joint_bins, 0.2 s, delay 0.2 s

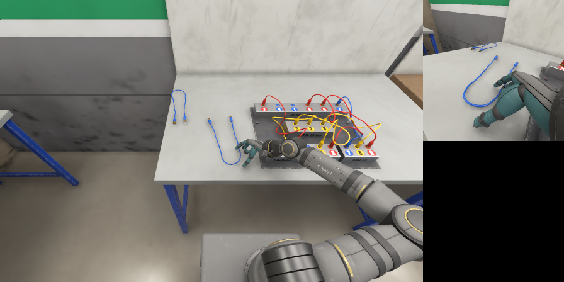R joints 82 83 80 118 117 -32 -163, 467 40 22, -15 57 -81, 97 26 0, 51, tips 13 -4 105, 13 84 105, 6 37 62. Torso joints 524. Base. Head 0 50. Camera 17 158 652, 64 0 -77, 0 -100 0

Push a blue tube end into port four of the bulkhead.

129 129 144 125 128 113 136 160 128 128 128 128 128 128 128 128 128 128 128 128 128 128 128
